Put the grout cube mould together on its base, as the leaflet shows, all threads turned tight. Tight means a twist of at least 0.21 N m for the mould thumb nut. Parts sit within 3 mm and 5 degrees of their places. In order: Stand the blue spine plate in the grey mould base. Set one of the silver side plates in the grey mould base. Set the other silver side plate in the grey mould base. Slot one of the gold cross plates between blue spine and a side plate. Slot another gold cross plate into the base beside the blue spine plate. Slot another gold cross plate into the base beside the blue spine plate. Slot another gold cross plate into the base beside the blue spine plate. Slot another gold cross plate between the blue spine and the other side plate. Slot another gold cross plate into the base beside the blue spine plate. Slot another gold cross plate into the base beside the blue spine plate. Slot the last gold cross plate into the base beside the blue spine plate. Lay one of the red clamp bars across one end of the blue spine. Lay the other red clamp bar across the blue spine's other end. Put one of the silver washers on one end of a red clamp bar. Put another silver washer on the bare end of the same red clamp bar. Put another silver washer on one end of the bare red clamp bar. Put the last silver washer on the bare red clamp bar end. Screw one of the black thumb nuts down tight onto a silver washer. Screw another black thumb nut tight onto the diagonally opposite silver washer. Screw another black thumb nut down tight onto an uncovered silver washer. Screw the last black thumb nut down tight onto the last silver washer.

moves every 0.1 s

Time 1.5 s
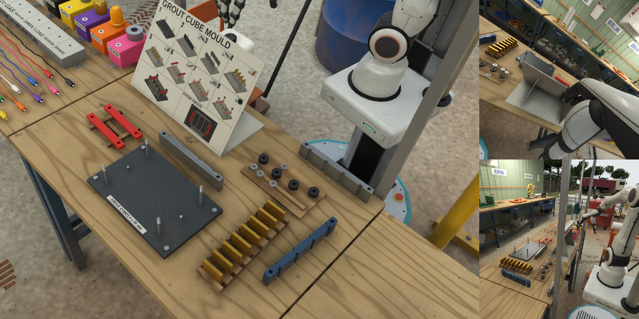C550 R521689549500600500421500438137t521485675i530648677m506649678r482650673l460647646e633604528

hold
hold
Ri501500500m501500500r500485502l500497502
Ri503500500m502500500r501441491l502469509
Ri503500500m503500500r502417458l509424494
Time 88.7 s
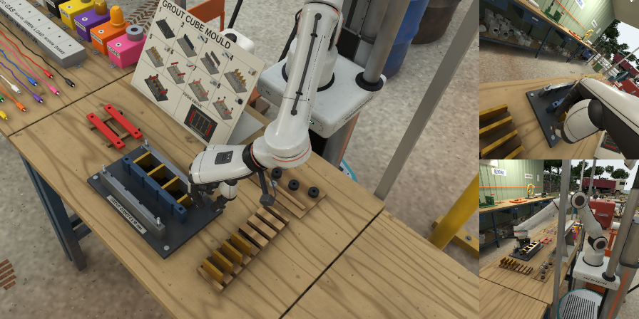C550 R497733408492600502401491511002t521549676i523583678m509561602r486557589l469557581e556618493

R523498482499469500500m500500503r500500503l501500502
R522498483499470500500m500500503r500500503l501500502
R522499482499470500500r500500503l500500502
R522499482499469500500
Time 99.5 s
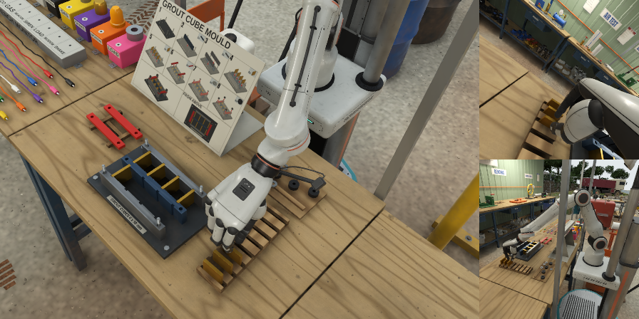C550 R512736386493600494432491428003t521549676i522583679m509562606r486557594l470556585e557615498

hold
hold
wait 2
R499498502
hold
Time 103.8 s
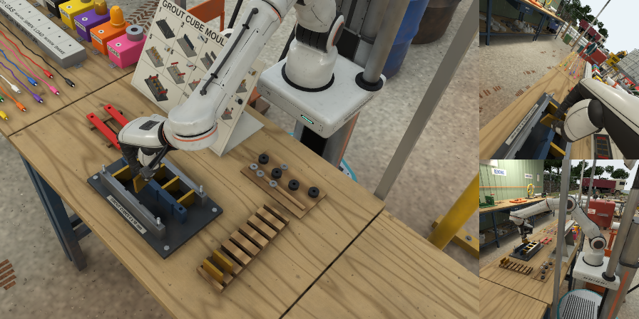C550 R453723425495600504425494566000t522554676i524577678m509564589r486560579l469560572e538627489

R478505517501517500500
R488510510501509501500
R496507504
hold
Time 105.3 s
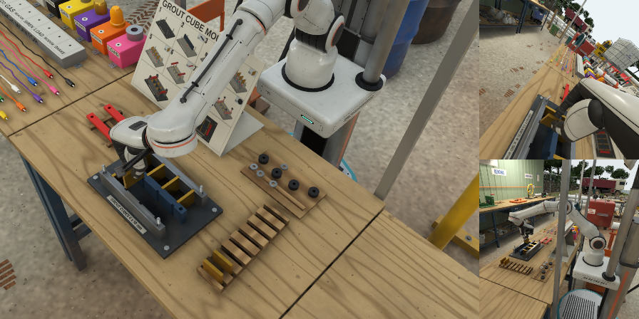C550 R448727428495600506434492575000t522553676i523577678m509564589r486560579l469560572e532633485

R500500501500503500500
R500501501500503500500
R500503501
R500504501
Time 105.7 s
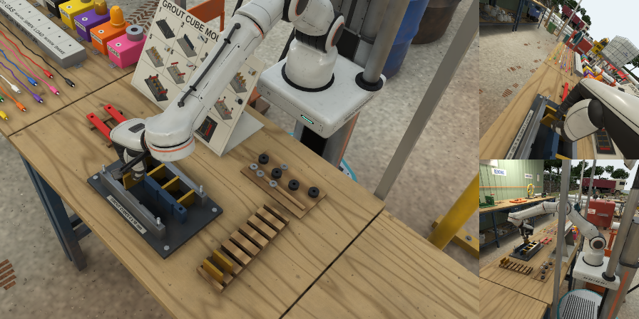C550 R448728428496600506436492577000t522553676i523576678m509564589r485561580l469560572e531635484

R501504501
hold
hold
R500498501
hold
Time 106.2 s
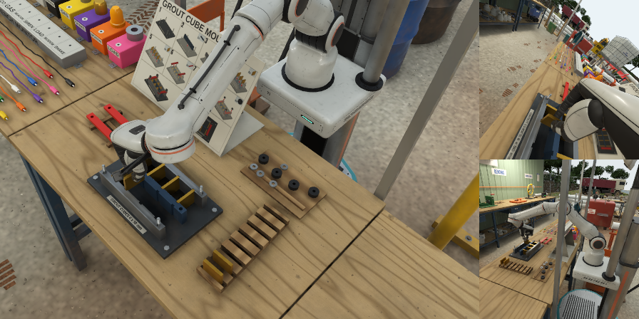C550 R448729428496600506436492577000t522553676i523576678m509564589r485561580l469560572e531636484

R500500501
R500507501
R500514501
R500519501
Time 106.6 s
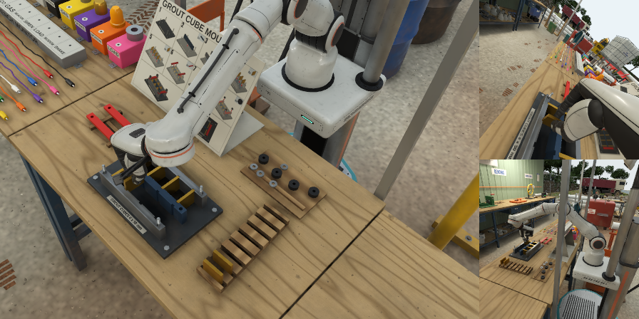C550 R448733428496600506436492577000t522553676i523576678m509564589r485561580l469560572e530637483

R501520501500501500500
R501517501
R500510501
hold
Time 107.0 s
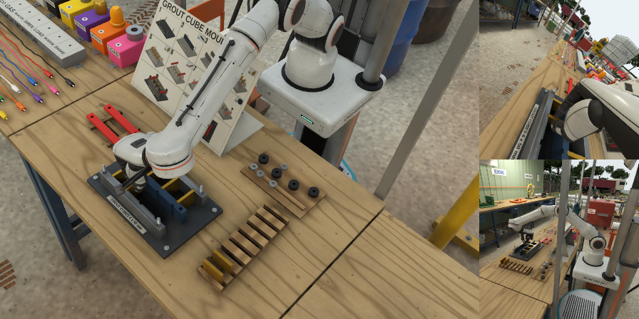C550 R448740428496600507437492577000t521553676i523577678m509564589r485561580l469560572e529640481

R501500501
hold
hold
R500500501t502512497i502488496
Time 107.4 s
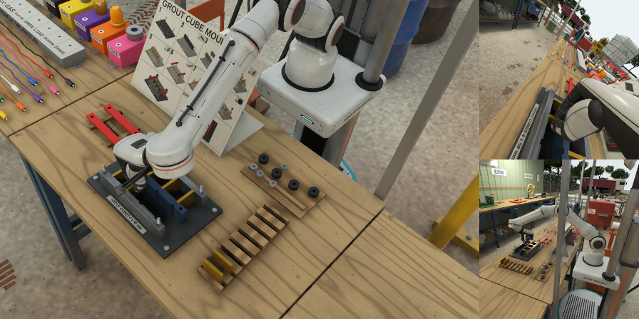C550 R448741428496600507437492577000t521553676i523577678m509564589r485561580l469560572e529640481

Rt501503499i501497499
Rt500499500i500501500
R501498501t500499500i500501500
R501489501500499500500t500498500i499501500
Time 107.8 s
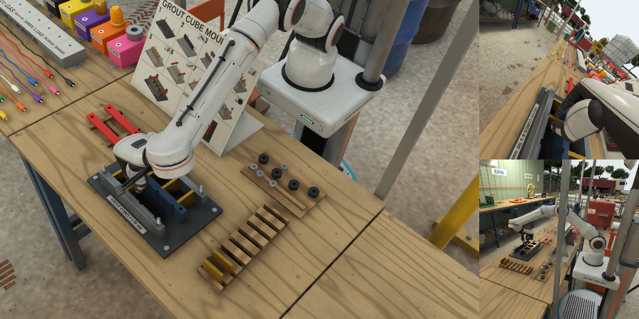C550 R448740428496600507437492577000t521552676i523579678m509564589r485561580l469560572e529640481

R503480499500497500500t500498500i499502500
R514480489500488500500
R526487478500478500500i500503500m500500503r500499502l500499502
R534493471500472501500i500503500m500496506r501496505l502496504
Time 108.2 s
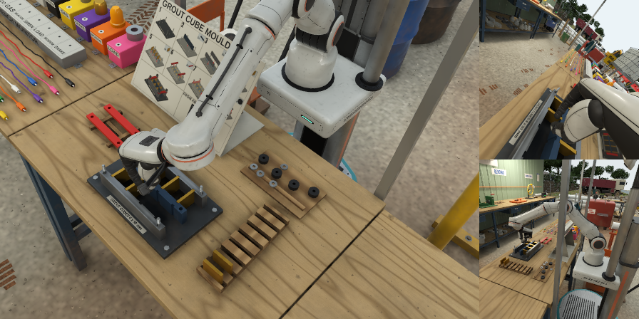C550 R456733421494600506420492560001t521550676i523581678m509564591r485560581l468559573e535633484

R537497469500469501500m500500508r500497509l501498505
R538499468500469501500i499502500m500497508r500499506l501498508
R538499468499468500500m500500509r500500503
R538499468499468500500m499500507r500500503l501499506
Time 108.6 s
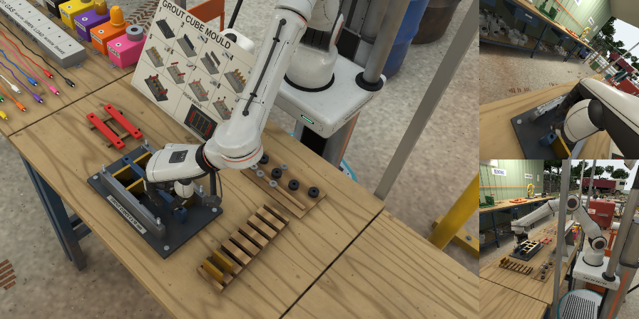C550 R473733407491600503402491517001t521550676i522583678m509561602r486557588l469556582e546624489

R537498469499468500500l500500503
R537498468499467500500m500501502r500500503l501500502
R537499469499468500500r500500503
R537499469498468499500m500500501r500500503
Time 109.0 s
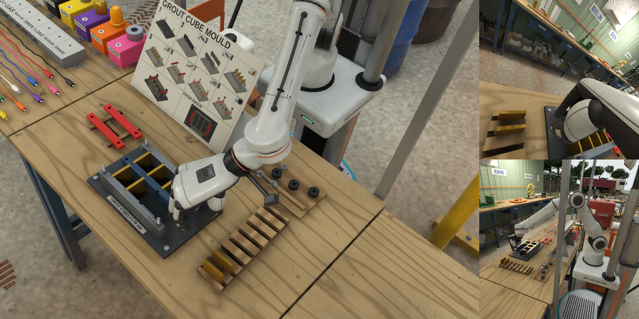C550 R490733393490600499406491468002t521550676i522583678m509562605r486557593l470556584e553619493

R536499469498468499500
R534498471498470499500
R530499474498474499500
R520504482498482499500
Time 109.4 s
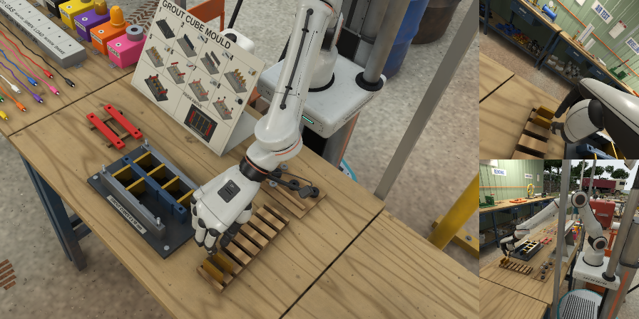C550 R504734381492600495427491433002t521550676i522583678m509562605r486557594l470556584e555617495

R511509491499490499500
R504507497499495499500
hold
hold
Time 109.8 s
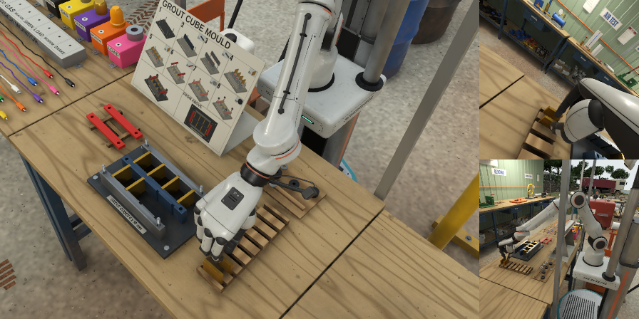C550 R506736379493600494431491428002t521550676i522583678m509562605r486557594l470556584e554618494

hold
hold
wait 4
R499504501
R499510500
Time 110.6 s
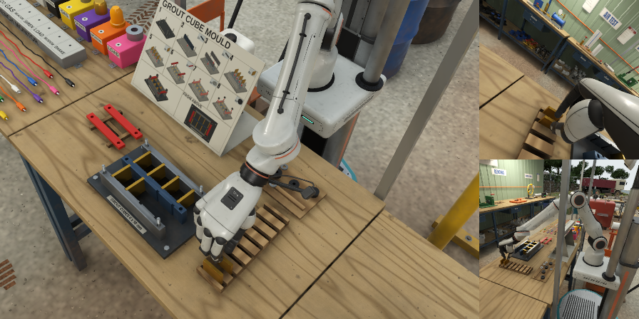C550 R506737379493600494431491428002t521550676i522583678m509562605r486557594l470556584e554618493

R500512500
R500509501
R500504502
R500501502
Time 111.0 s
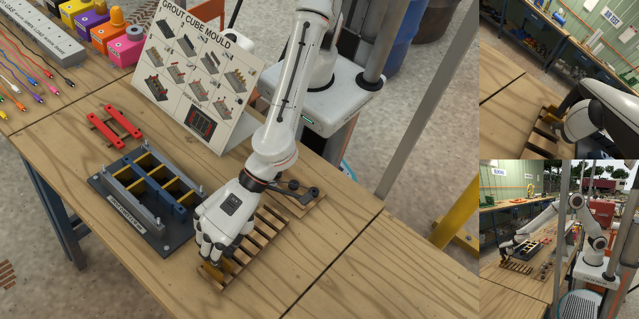C550 R506741379494600494431491428002t521550676i522583678m509562605r486557594l470556584e554620491

hold
hold
Rt500504500i500496500
hold
Rt500504500i500495500
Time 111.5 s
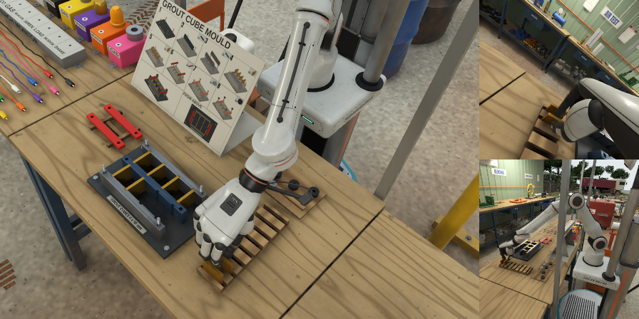C550 R506742379493600494431491428000t521552676i523581678m509562605r486557594l470556584e554620491

Rt500504500i500497500
Rt501503499i501496499
Rt501509497i502490496m500500496r500500497l500500497
Rt502516494i503483493r500500496
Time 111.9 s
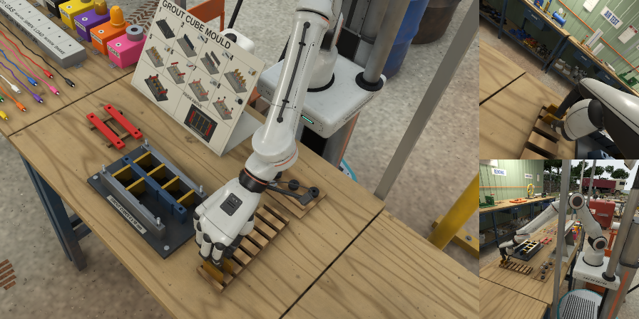C550 R506742379493600494431491428000t521554676i523579678m509562604r486557593l470556584e554620491

Rt502517493i503483493m500500495r500500496l501500496
R500493501t502518494i503483494m500500495r500500496l501501496
R500484501t502517494r500500496
R500470501m500500496r500501496l501501497
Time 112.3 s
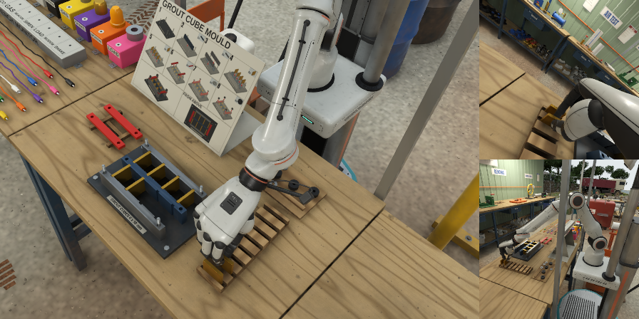C550 R506739379493600494431491428000t521555676i524578678m509562598r486557587l470557579e554619492

R500456502m500500496r500501496l500501497
R496450505500504500500
R489453511500512499500m500500496r500501496l500501497
R482465517500520499500m500500496l500501497
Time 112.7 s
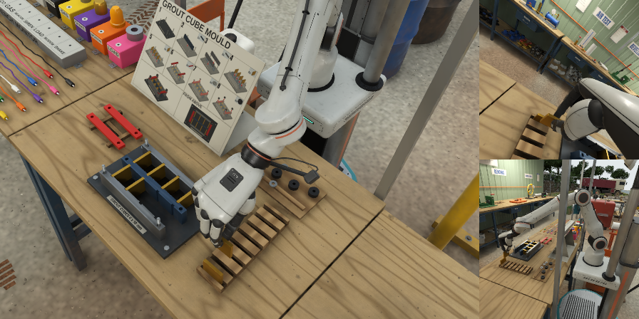C550 R503720381493600493425490434000t521555676i524578678m509562594r486558583l470558575e556614500

R476483523501525500500
R472496526501529500500m500501497r499502498l500501498
R471500526501530500500
R471499526501530500500
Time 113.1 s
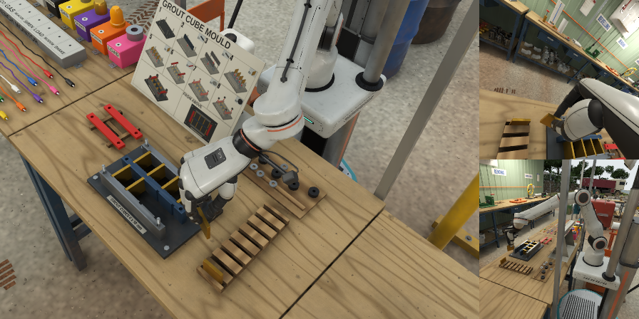C550 R492716391492600497405492470000t521555676i524578678m509563589r486560580l469559572e556615499

R471499526501530500500
R471499526501530500500
R471499527502530500500
R470500527502530501500
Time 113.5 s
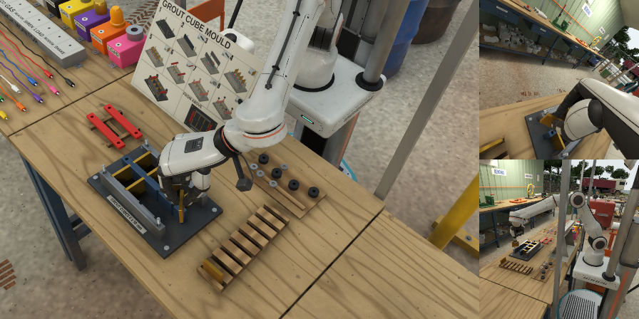C550 R479716401493600500401493514000t521555676i524578678m509563589r486560580l469559572e551619493

R471500526501530500500
R470500527501530500500
R470499527501530500500
R472506525501528500500
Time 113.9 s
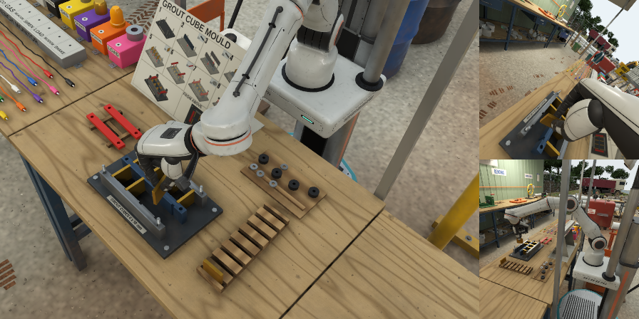C550 R466716412494600504417493556000t521555676i524578678m509563589r486560580l469559572e543627486

R477518521501523500500
R484525515501516500500
R492523508501508501500
R498514503
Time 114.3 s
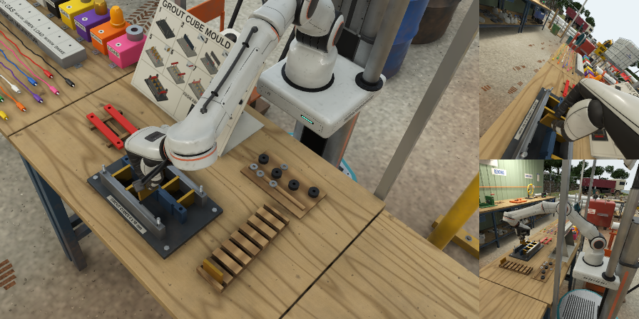C550 R459725418496600505434493574000t521555676i524578678m509563589r486560580l469559572e536636481

R500505502
R500499502500500500500
hold
hold
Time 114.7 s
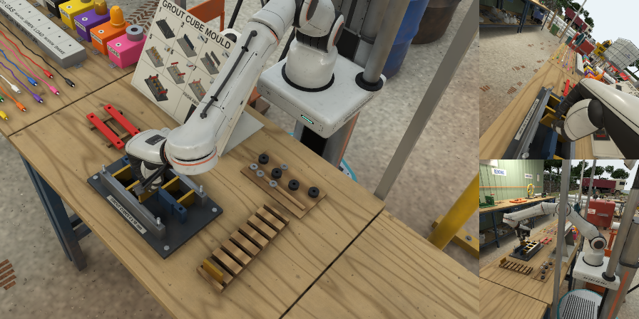C550 R459726418496600506434493575000t521555676i524578678m509563589r486560580l469559572e535636480

R500499501t503517494m500501500r500501499
R501500501501502501500
R501500500501503501500
R501501500501503501500
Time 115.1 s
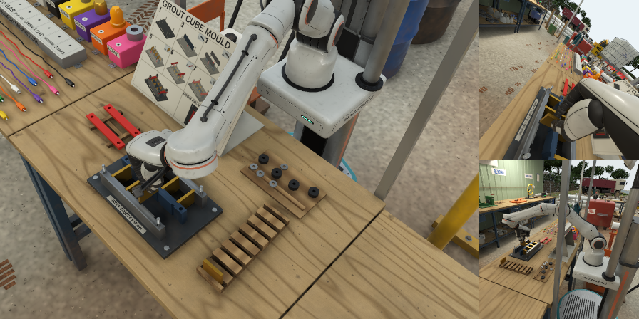C550 R459727418495600507436491576000t522555676i524578678m509564589r486561579l469559572e535638479

R501502501501503500500
R501504501
R500504501
R500503502
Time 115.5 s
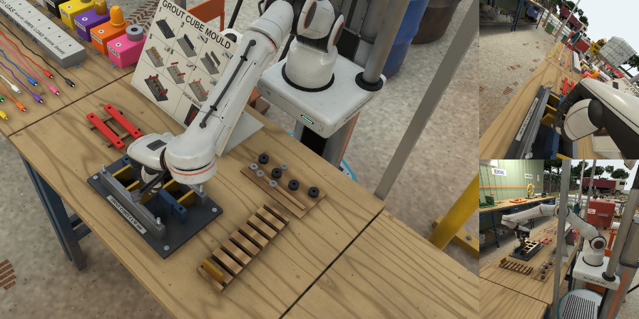C550 R459729418495600508438490578000t522555676i524578678m509564589r486561579l469559572e535640478

hold
hold
hold
R500506501
R500514501
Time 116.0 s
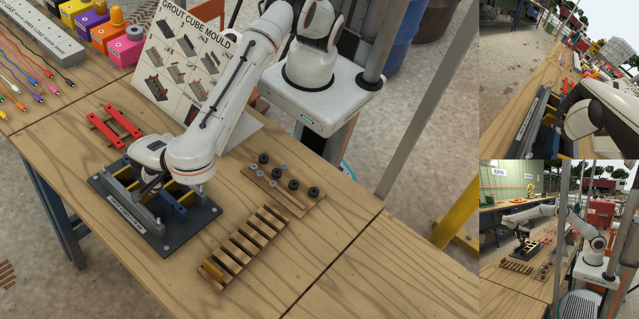C550 R459730418495600508438490578000t522555676i524578678m509564589r486561579l469559572e534640478

R500520501
R500520501
R501517501
R500511501500500501500
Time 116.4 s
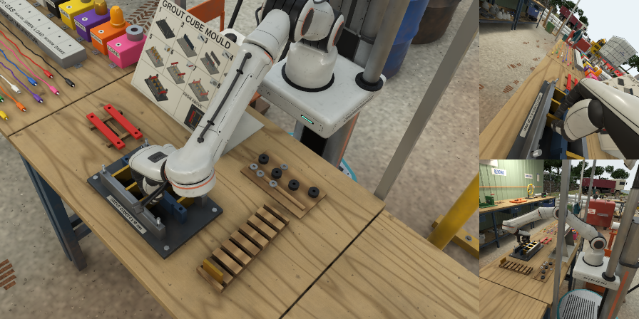C550 R459739418495600508438490578000t522555676i524578678m509564589r486561579l469559572e533643476

hold
hold
hold
R500500502t503513496i502487495
Rt501504499i500496499
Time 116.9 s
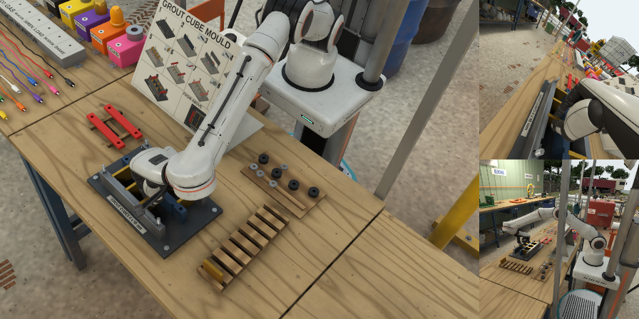C550 R459741418494599508438490578000t522554676i524578678m509564589r486561579l469559572e533644475

Rt500499500i500501500
R500498501t500499500i500501500
R501490501t500498500i500502500
R501478500500499500500t500498500i500502500
R505465495500494500500
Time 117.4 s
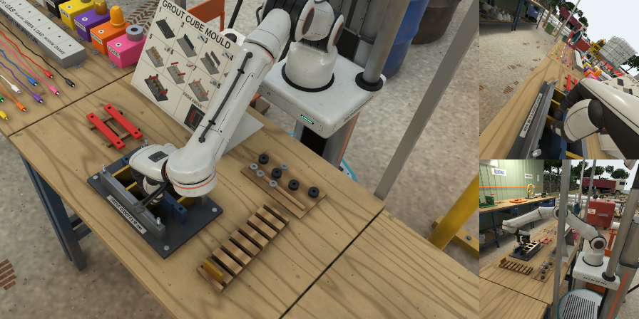C550 R459736418494599508437490577000t521551676i524580678m509564589r486561579l469559572e534642476

R511462490500487500500i499502500m500500503r500498503l500499502
R519474481500479500500t500499500i499502500m500498509r500497509l501497508
R524490475500472500500i499502500m500499506r500499507l501498505
R525499473500470500500m500499509r500499504l501497505
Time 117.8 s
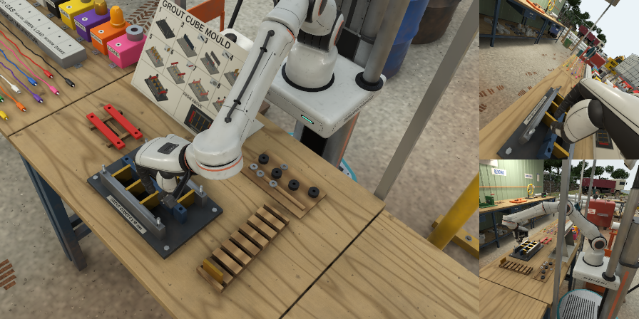C550 R466726410492599507417490555002t521550676i523583678m509563596r486558587l469557578e542632481

R526499472499469500500t500499500m500501505r500500503l501498504
R526499472499469500500m500500503l501498504
R526499473499469500500m500500503r500500503
R525499473498469500500r500500503l500500502
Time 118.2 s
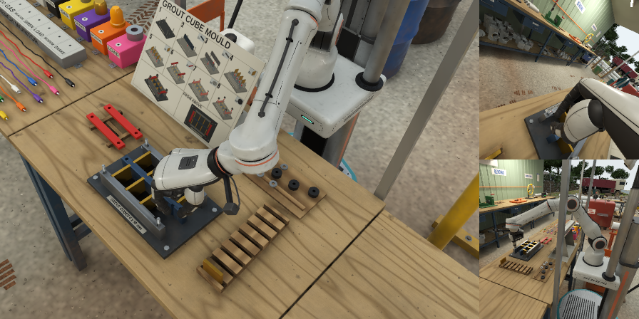C550 R478726397490599503401490511003t521549676i523583678m509563602r486558590l470554582e550624487

R525499473498469500500m500500503r500500503
R525499473499469499500m500499502r500500503l500501502
R525499473499470499500r500499502
R525499472498469499500
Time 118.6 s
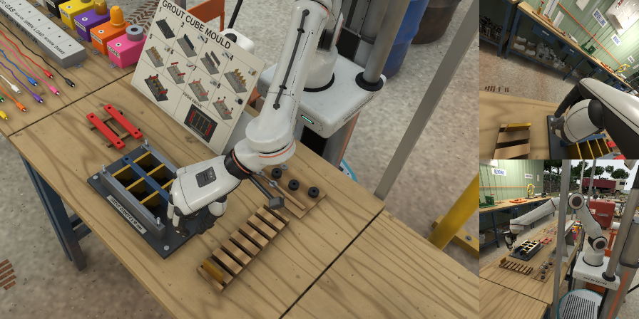C550 R488726387490600499405490471002t521549676i523583678m509562605r486558593l469555584e553620491

R524501473498469499500
R521510476498472499500
R516519481498478499500
R509523490498487499500
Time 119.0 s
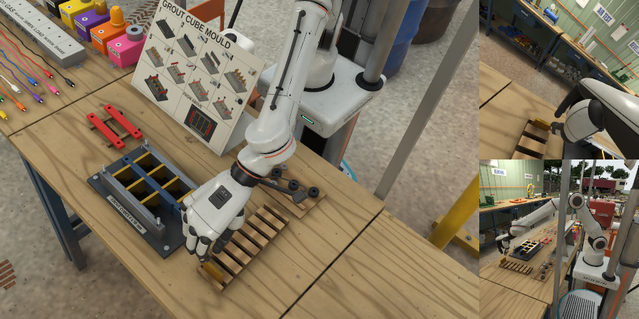C550 R499730374492600495429491431002t521549676i523583678m509562605r486557594l470555585e553620491

R503520497
R501512501
hold
hold
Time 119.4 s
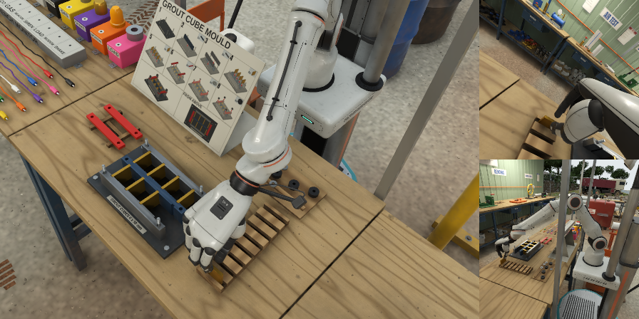C550 R501736373493600493431490428002t521549676i523583678m509562605r486557594l470555585e552622489

R499499501500500500500
hold
hold
R500505501
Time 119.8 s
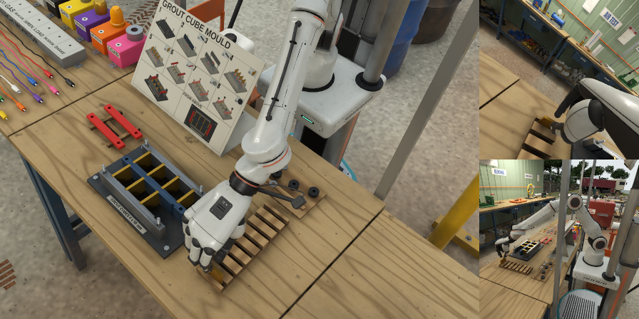C550 R500736373493600493431491428002t521549676i523583678m509562605r486557594l470555585e552622489

R501510501
R501512501
R500509501
R500505501
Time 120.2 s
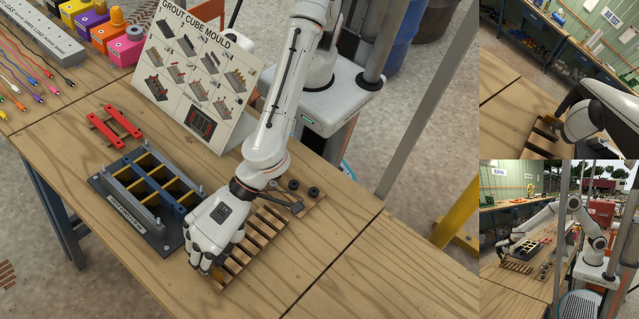C550 R500741373493600494431491428002t521549676i523583678m509562605r486557594l470555585e551623487

hold
hold
hold
Rt500504500i500495500
hold
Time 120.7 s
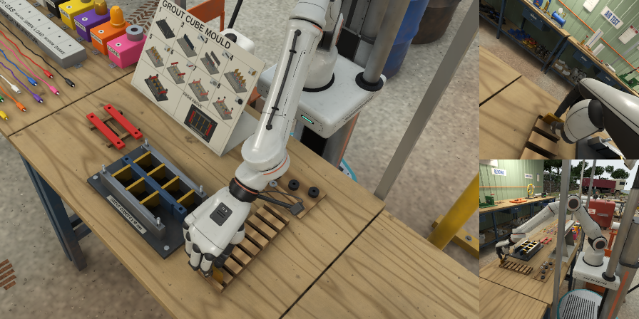C550 R500742373493600493431491428000t521551676i523581678m509562605r486557594l470555585e551624487

Rt500504500i500495500
Rt500504500i500496500
Rt500503499i501495498r500500499
Rt501509497i502488496m500500496r500501496l501501497
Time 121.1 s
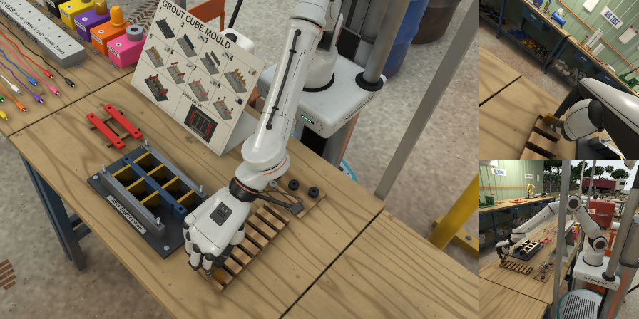C550 R500741373493600493431491428000t521553677i523578678m509562605r486557593l470555584e551624487

Rt502516494i503483493r500500496l501501496
Rt502518494i503483493m500500495r500500496
R500494501t502518494i503482493m500500495r500500496l501501496
R500485501r500500496
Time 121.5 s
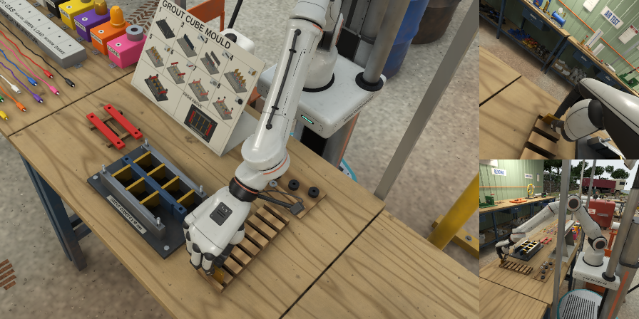C550 R500740373493600494431491428000t521554676i523577678m509562598r486557588l470557579e551624487

R500470501m500500496r500501496l500501497
R500455502m500500496r500501496l500501497
R498448505500504499500
R493451510500511499500m500500496r499501496l500501497
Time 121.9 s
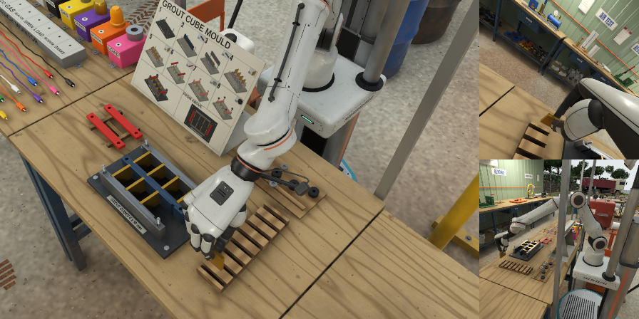C550 R500722374493600493428490431000t521554676i523577678m509562594r486558583l470558575e553618494

R488466516500519499500
R484483520501526500500m500501496r499501497l500501497
R482497523501529500500
R481500523501530500500m500501498r500502499
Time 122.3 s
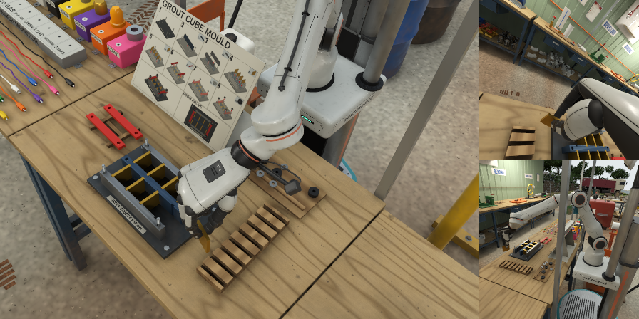C550 R492716382492600496407491463000t521554676i523577678m509563590r486559580l469559572e555617495

R481499524501531500500
R481499524501531500500
R481500524502530500500
R480500524502530500500
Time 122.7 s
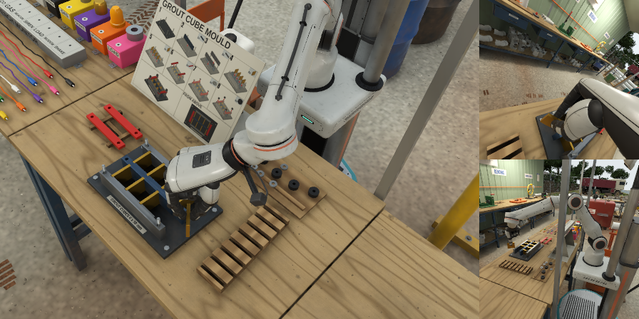C550 R484716392492600500401492508000t521554676i523577678m509564589r486560580l469559572e553621489

R480500524501530500500
R480500524501530500500
R480499524502530500500
R480500524501530500500
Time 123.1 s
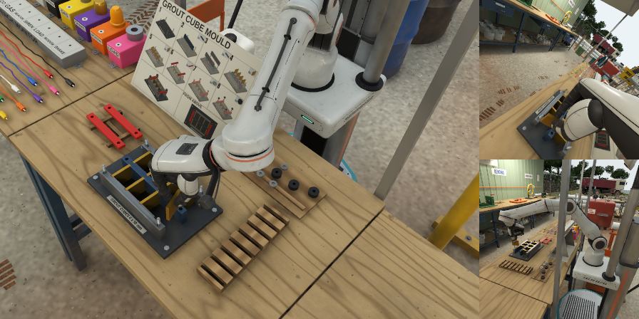C550 R475715401494600503414493551000t521554676i523577678m509564589r486560580l469559572e547629482

R482507522501528499500
R484518519501524499500
R489525514501517500500
R495523508
